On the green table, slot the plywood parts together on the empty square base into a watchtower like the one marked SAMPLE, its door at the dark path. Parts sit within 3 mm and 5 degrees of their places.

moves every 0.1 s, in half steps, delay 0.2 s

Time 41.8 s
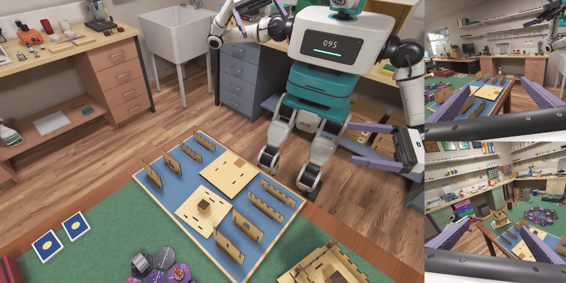C544 R544560450518529406406534492128e505602547 L601618371406508533532491594128e697646407

hold
R490504496501498501500 L497500503499502499500
R476510490503496506500 L493500504497504497500
R458526477507492513500 L487502507494508494500
R439542465511486520500 L482504513491512489500
R435556458514482523500 L477508517487514484500
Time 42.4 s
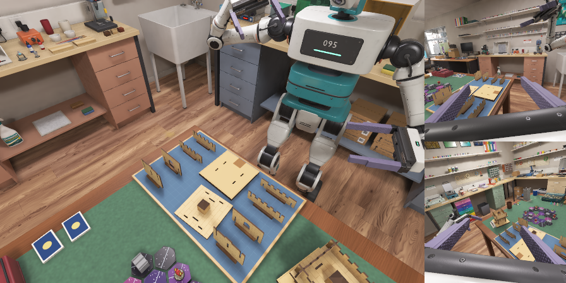C544 R537564446521534408404527488128e505603546 L599618373408513537537493593128e696645405

R440568458516478521500 L476508518484516482500
R452574458516476521500 L482510516484516479500
R463574460516476521500e486494469 L486510511484516479500
R474574463514476520500e484510451 L490512507484514479500
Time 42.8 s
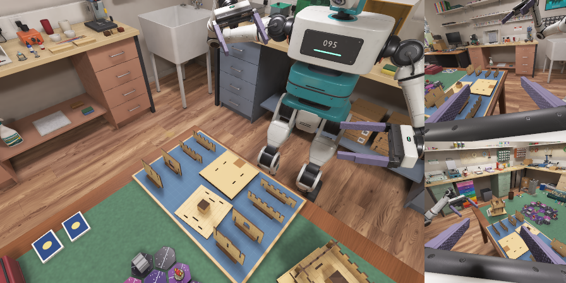C544 R526577437529547416404515475128e504600545 L595619376415528545546497589128e693639396

R483576466514474520500 L494514503484512479500
R487576470513474518500 L497514500483510477500
R491574475513472518500 L501514496482510476500
R497574477514472517500 L506512492483508477500
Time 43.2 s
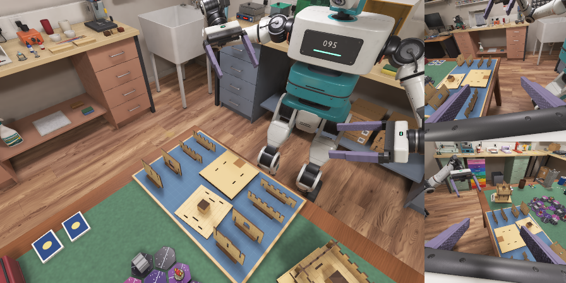C544 R521596429538561431411504455128e501604534 L593623377428550548555499584128e689632387

R501572482513472516500 L508512486483506477500
R503570486513470516500 L513510482482504476500
R504568487513470516500 L517508480482504476500e500452472
R507566490513470513500 L520508477483502477500e510446473
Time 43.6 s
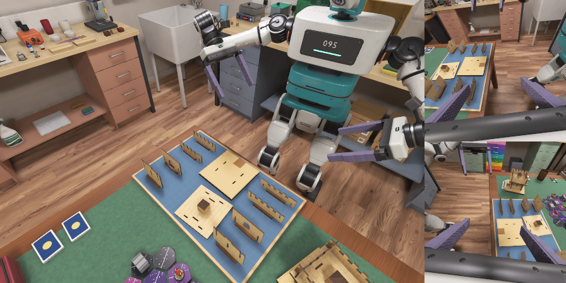C544 R521612425544572447424500435128e501607522 L595625374441568543559500581128e686624381

R506562494513470513500 L521506476484500479500e511450477
R506552497510476510500 L517502480487500484500e508460483
R504536499507482507500 L511500486493500490500e507472490
R501520501504490504500 L507500493497498494500e503484494
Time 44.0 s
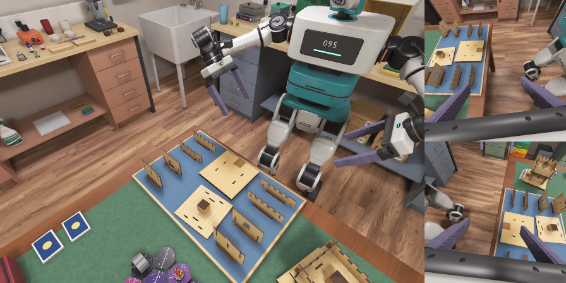C544 R523625424548580463439500421128e501610513 L599626369451580536559500581128e688613376

Le504494499
hold
hold
hold
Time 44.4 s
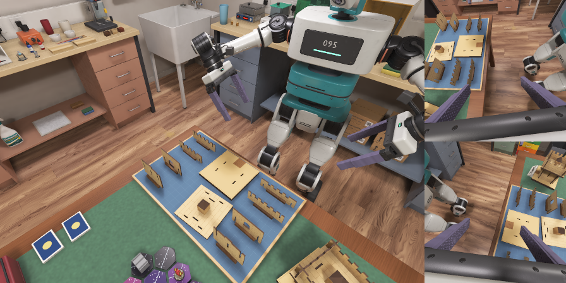C544 R523626424548581466441500419128e501610511 L600626368453581535558500581128e689611375

B500500494
B500500480
L497500500 B500500463
R499500501 L496500501500502500500 B500500449
R499500501 B500500441
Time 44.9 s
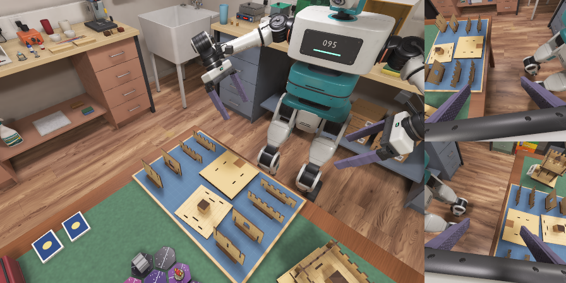C544 R519626431546581463437500423128e503610519 L593626370454581537563500578128e682611372

L499500501 B500500441
B500500447
B500500459
L501500499 B500500477
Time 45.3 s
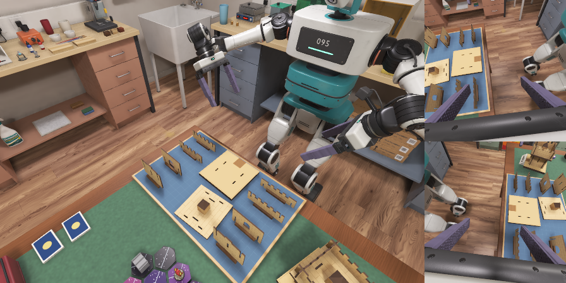C544 R511626449539581456425500434128e510610541 L574626378461581545575499566128e659611365

R501500499 B503500493
R503500497 L503500497 B512500501
B525500502
B538500500
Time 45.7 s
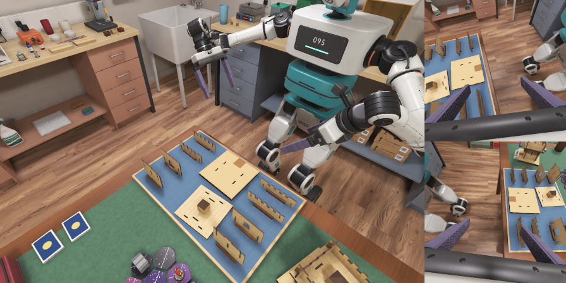C544 R508626456536581453421500438128e510610545 L566626381464581547579500561128e653611362

L497502497500500500500 B548500500
B556500500
R499500499 B560500500
B560500500
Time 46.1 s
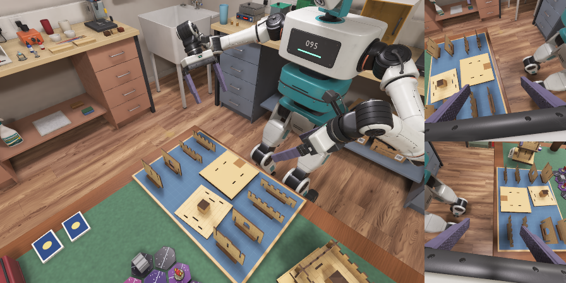C544 R492626442536581454421500438128e494610532 L550626367463581546579500562128e637611350

B556500501
B550500501
B541500500
B529500500
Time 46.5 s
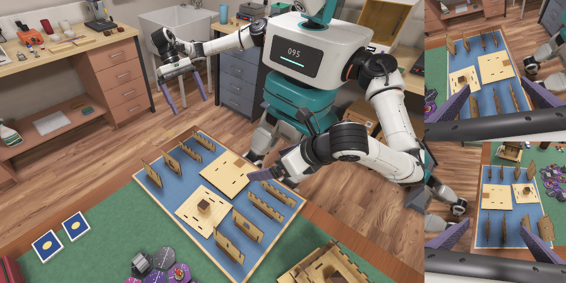C544 R473626428537581454422500438128e474610516 L532627353464581546579500562128e618611334

B516500500
B505500504
B499500517
B498500533
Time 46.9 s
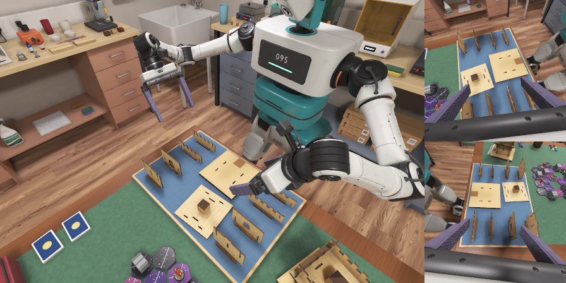C544 R464627421537581454422501438128e467610510 L523627346464581546579500562128e611611329

L501500499 B500500541
L501502499500498500500 B501500536
B501500521
hold
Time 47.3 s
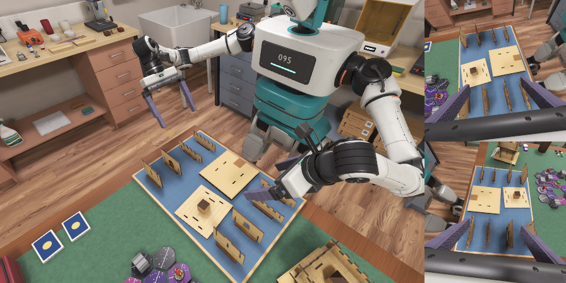C544 R470626408542581458429500430128e463610497 L537626340458581542571500571128e625611333

L499498501
L499500501
hold
hold
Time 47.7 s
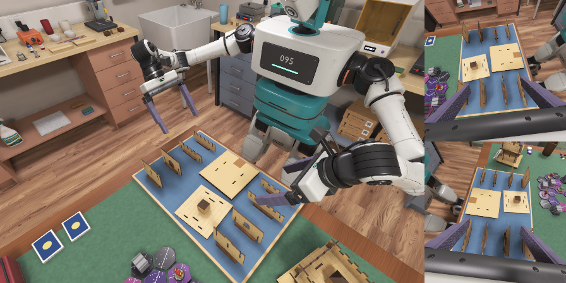C544 R470626407542581459430500429128e462610496 L538626340458581541570500571128e627611333

R490504490500500500460 L487504490500500500460
R476510476501500501460 L473510479499500499460
R459518459503500503460 L453518465497500497460
R445526448503500503500 L439526453497500497500
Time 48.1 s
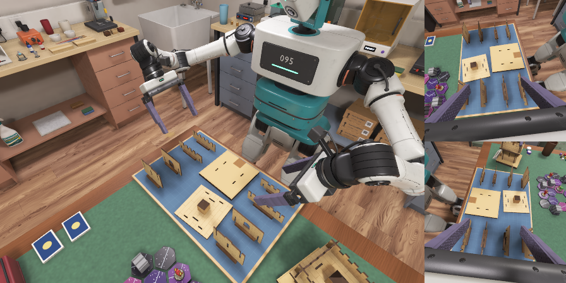C544 R469627405542581459430500429128e462610493 L536627338458581541570500571128e623611333

R438530441501500504500 L431530448496500499460
R438532441503502506460 L429532446494500497460
R439536442503502506460 L431534448494500497460
R439542442503502506460 L432540449494500497473
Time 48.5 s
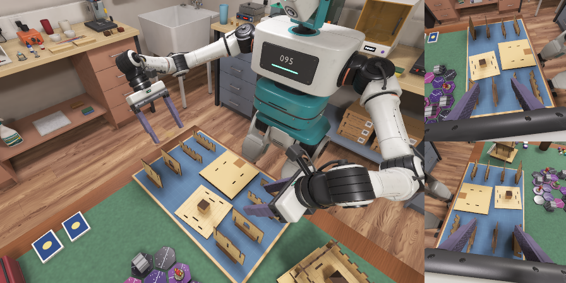C544 R457633394541582461430501428088e462606479 L522633328461583540571499571062e607608333

R445550448503502506460 L439552453
R453556456501502507500 L448558459496498499500
R469552472501502507460 L467550470494498497500
R484538487501502504475 L484538484
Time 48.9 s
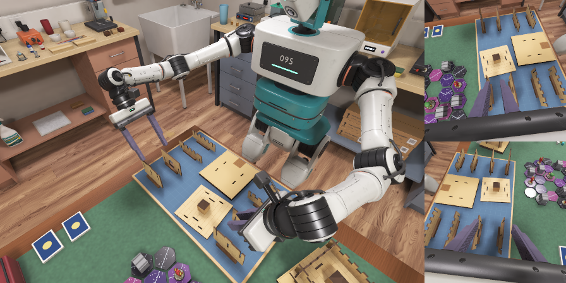C544 R445643382539584463430501429061e464601463 L509643318463584539571499570025e590602336

R493520496 L494520494
L499508499
hold
hold
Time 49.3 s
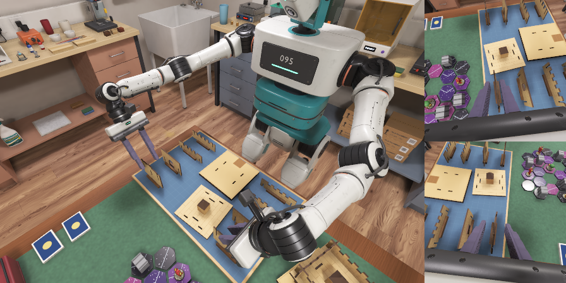C544 R441650379537585464429501429025e466601460 L505650315464585537571499571025e587602337

hold
hold
L500506500
L500516500
L501530501499500501500
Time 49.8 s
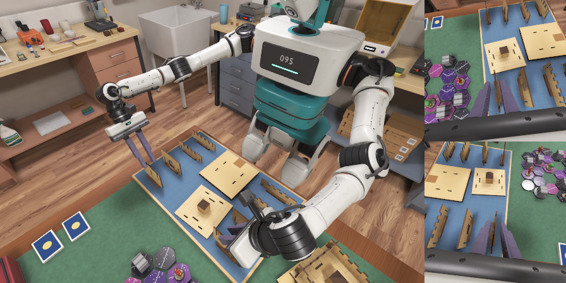C544 R441650379537586463429500429025e465601460 L505650315463586537571500571025e588602337

L501540501
L501542499
L500542500
L499532501
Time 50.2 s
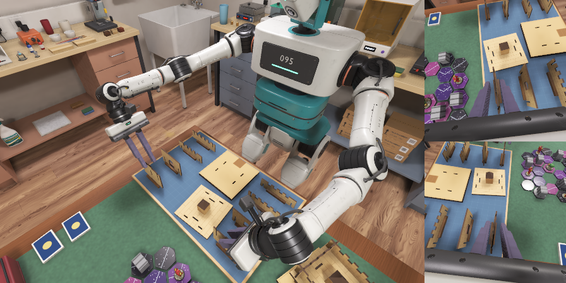C544 R441650379537586463429500429025e465601460 L506658315463586536571501571025e589606338

L500522500
hold
hold
hold
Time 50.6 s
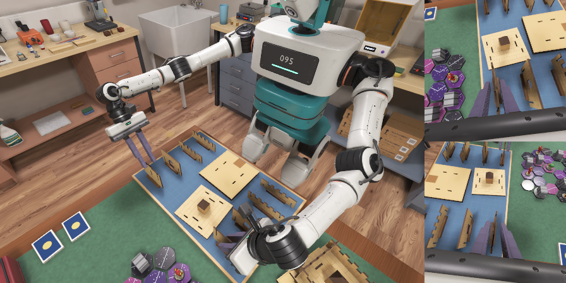C544 R441650379537586463429500429025e465601460 L505663315463585536571501571025e588607339

L500500500
L500500500500500500475
hold
hold
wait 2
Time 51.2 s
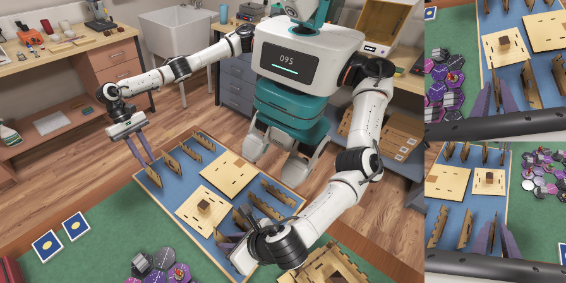C544 R441650379537586463429500429025e465601460 L506663315463586536571501571004e588607339

hold
L500490500
L500476500500498500500
L500454500499490499500
L499436504497478500500
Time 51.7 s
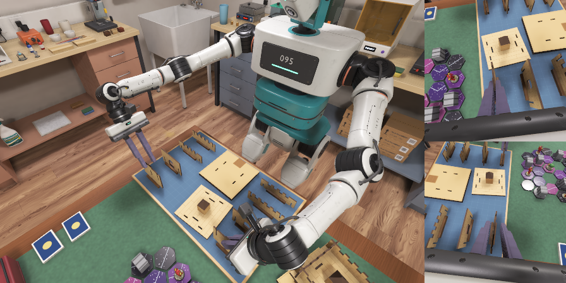C544 R441650379537586463429500429025e465601460 L505661315463586536570501571004e589607338

L500434514496470501500e549516484
L503440525497466500500e548522491
L504450541497464500500
L506460554496464501500
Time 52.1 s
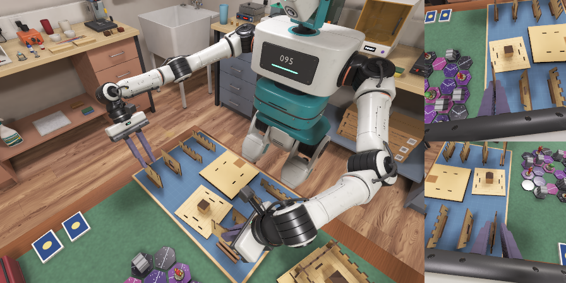C544 R441650379537586463429500429025e465601460 L505649317457587526556503583004e599609335

L509472559496464501500
L510482564497464500500
L510492566497464500500
L511498565496464499500
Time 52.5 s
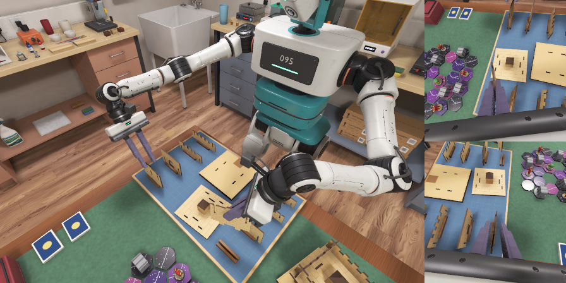C544 R441650379537586463429500429025e465601460 L507641329451587509531507595004e608614335

L511502565496464499500
L510506566497464500500
L511512565497464500500
L513512564496464499500
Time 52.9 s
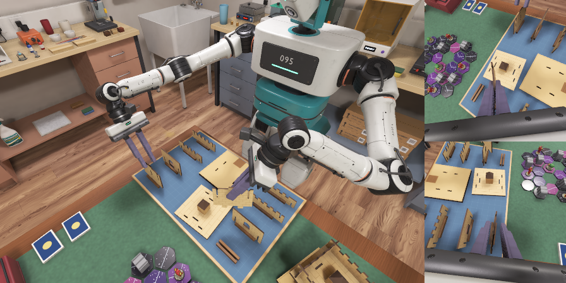C544 R441650379537586463429500429025e465601460 L510641345452587490500511599004e607617337

L513514564496464499500e455504514
L513518564496462499500e452488509
L513520561496462499500e446480509
L513522561496464499500e438480514
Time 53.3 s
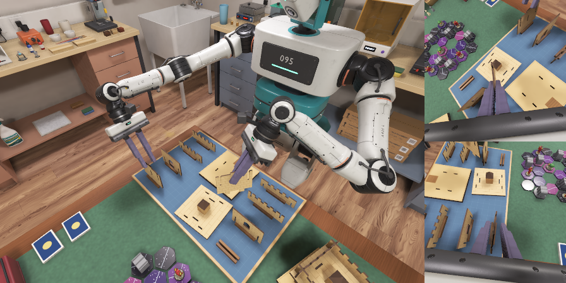C544 R441650379537586464429500429025e465601460 L512643358456586476476515596004e598618340

L514526559497464500500e434482521
L516530558496462501500e432484528
L513536555496464499500e431474530
L513540547496466499500e434460527
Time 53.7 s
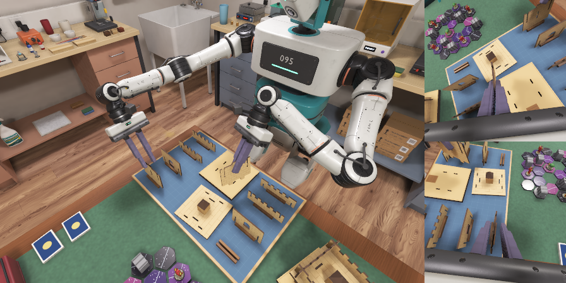C544 R441650379537586464429500429025e465601460 L515649371465585461450518584004e584614344

L509536528497474500500e456472518
L506528511500484500500e480492511
L503516503e496500504
L500504500500498500500
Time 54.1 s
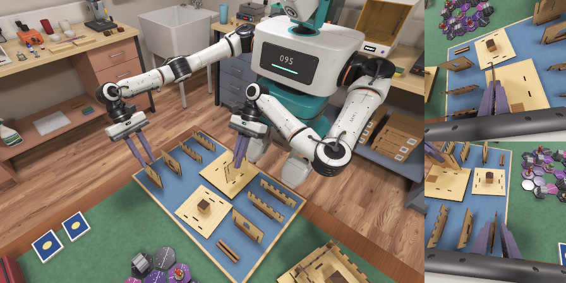C544 R441650379537586464429500429025e465601460 L518657379475583451432521570004e574609349

L500500500
hold
hold
R500502500 L500508500e500496497
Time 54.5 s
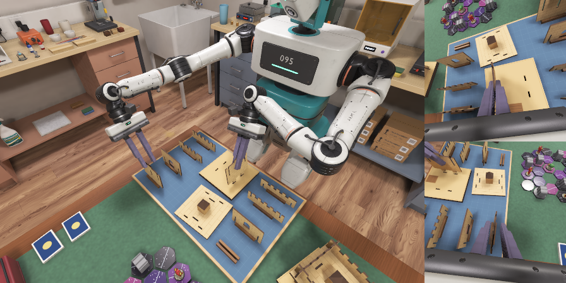C544 R441650379537586463429500429025e465601460 L518658379476583450431521569004e573609349

R500506500 L500514500e500494497
R500512500 L500512500e499488496
R501516499 L500508500e497486497
R501522499499500501500 L497506503e494488500
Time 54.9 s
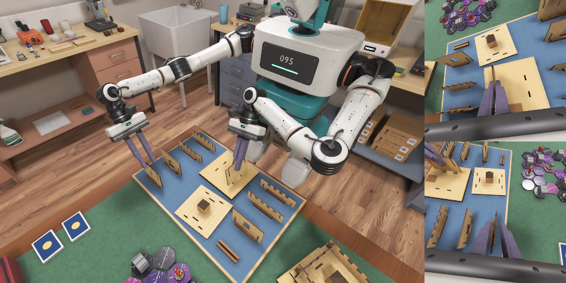C544 R441651379537586463429500429025e466602460 L518660379476583450431521569004e573608349

R500526500 L494506506503500500500e496484496
R499526501 L499506501511500508500e516482482
R500526500 L504502496517500517500e539476460
R501526499 L507502493521502521500e554474455
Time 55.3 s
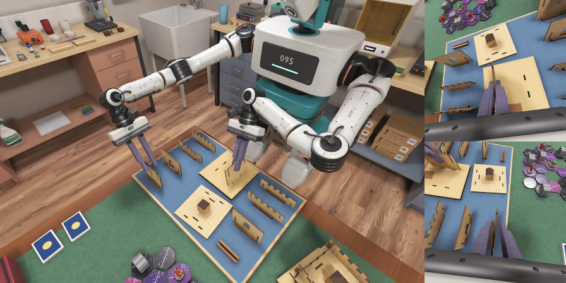C544 R441656379536586463429499429025e466604461 L518661379475584452430518569004e574604347

R500526500 L508502491520500520500e559486457
R499522501 L508504494511500511500
R500518500 L506506497
R500512500 L501508499
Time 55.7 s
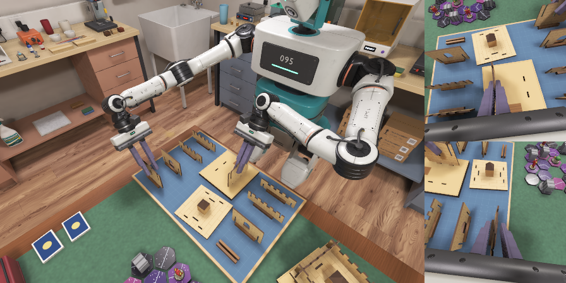C544 R442662379536586463429499429025e467606461 L520661378463585463429500571004e584601339

R500508500 L500510500
hold
hold
L500504500
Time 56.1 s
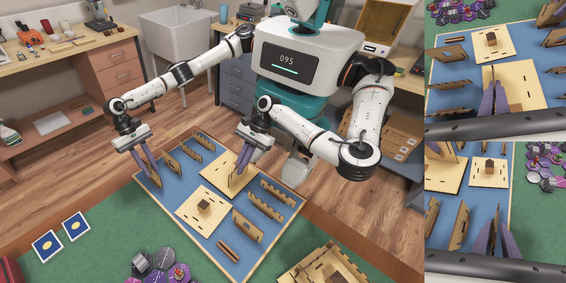C544 R442663379536586463429499429025e467607460 L520662378463585463429500571004e585601339

hold
R500500500500500500475 L500504500500500500521
hold
hold
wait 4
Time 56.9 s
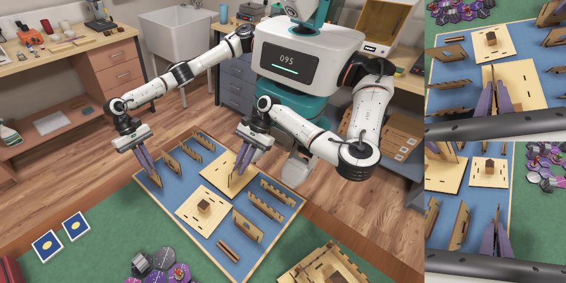C544 R442663379536586463429499429004e467607460 L520663378463585463429500571025e584602339

hold
R500490500 L500490500
R500476500 L500476500500502500500
R501454499501510501500 L500458500500510500500
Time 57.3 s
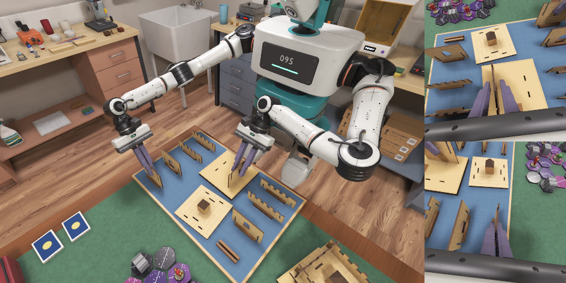C544 R442663379536586463429499429004e467607461 L520662378463585463429500571025e584601339

R504436499500522503500 L499448499500518500500
R513432501499530504500 L497448492501526499500
R525440503499534504500 L497454483501534499500
R541450504500536503500e494520551 L499464473500538500500
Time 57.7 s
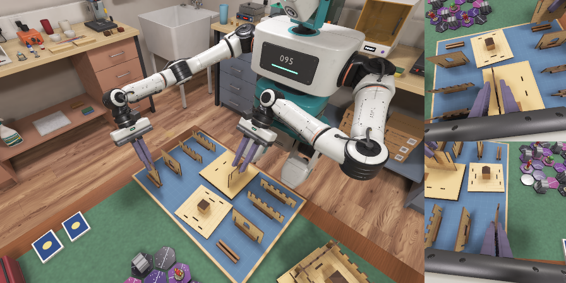C544 R443650379528587458420497441004e464607469 L519652377459586468439500579025e589595335

R554460506500536503500e499522544 L498472465500536500500
R559474508500536503500 L500482460500536500500
R564484510500536503500 L500488458500538500500
R565492508500536503500 L500494455500538500500
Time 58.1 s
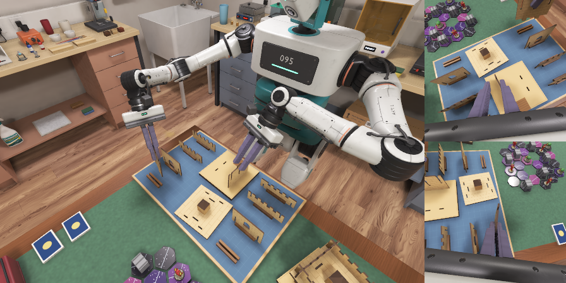C544 R452642380514587453408494462004e463611480 L519646371453586479460500592025e605589330

R565496508500536503500 L500498455500536500500
R565502511501536504500 L501504456500536500500
R564506513501536504500 L501506456500538500500
R565510511501536504500 L501506456500538500500
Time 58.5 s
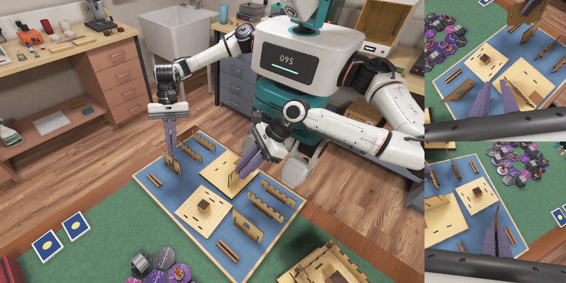C544 R466640383497587451401490489004e464615483 L519645361449586494488500599025e620588328

R565514511501538504500 L503508455499538499500
R564516513500538506500 L503510455499538499500
R562516514499536504500e514504452 L503512458500538500500
R562520514500536503500e508486446 L503512458500538500500
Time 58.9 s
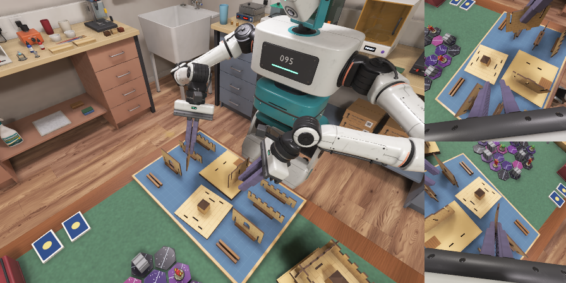C544 R480643385480587455403486518004e467619476 L520646351450586508517500599025e627589328

R561522513501538504500e511480435 L504514456499538501500
R559526514501538504500e518482428 L506516458497538500500
R559530514501536504500e524484428 L506516458499536499500
R554536514501536504500e524474428 L504516459499536499500
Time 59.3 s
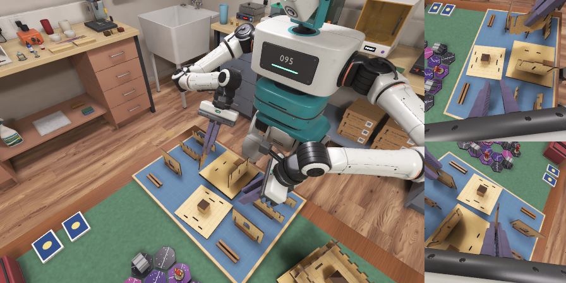C544 R494647388464585462412483544004e470616462 L520649341454586523544500590025e626591328

R545542511500536503500e522462432 L503518460499536499500
R528538508500526503500e517476455 L503518472500528500500
R511526506499516501500e510492479 L503512483499518501500
R503514503 L501506493
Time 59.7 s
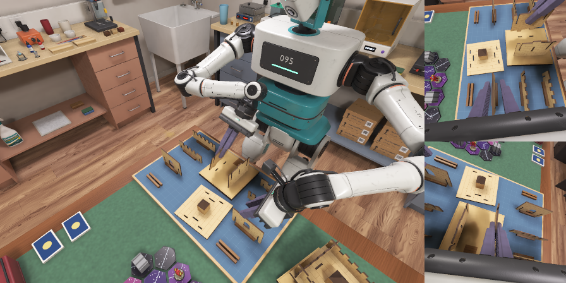C544 R505656391451583474429479567004e475610448 L521653332463586535568499573025e619593328

L500502497
hold
hold
R499508501501500499500e500496500 L500502500
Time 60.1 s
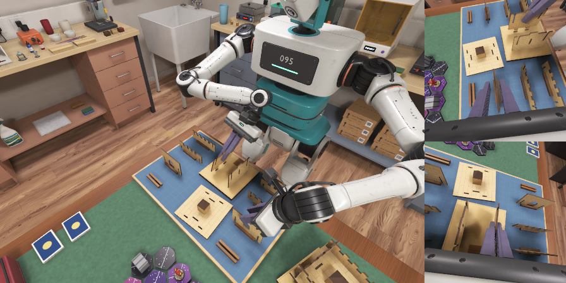C544 R506658391451583475431480569004e475610448 L522654331464586535571500571025e618594328

R499514501e497492500 L500504500
R500514500e497488497 L500510500
R500510500e499486496 L500514500
R503506497e503486492 L500516500500502500500
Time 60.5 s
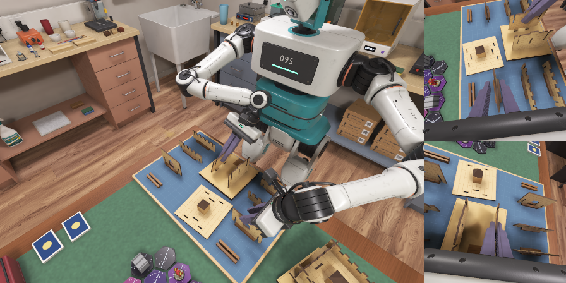C544 R506660392451584476431479569004e475608447 L522655331464586535570500571025e618594328

R504506496500500497500e500486494 L499520499
R501506499493500490500e483480514 L499522499
R496502504483500483500e465474541 L500520500
R493502507479500479500e459478558 L499520501
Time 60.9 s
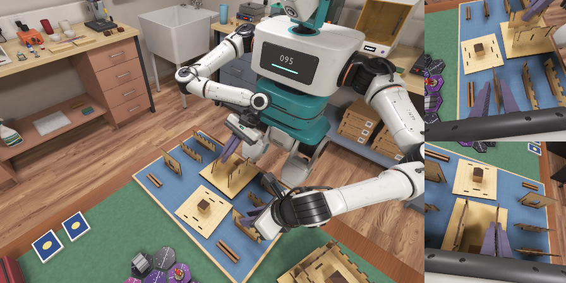C544 R505661392454585474430484570004e473604447 L522660331464586536571500570025e617596329

R492502509480500480500e462488564 L500520500
R494504508489500489500 L501520499
R497506506 L501516499
R499508501 L500510500
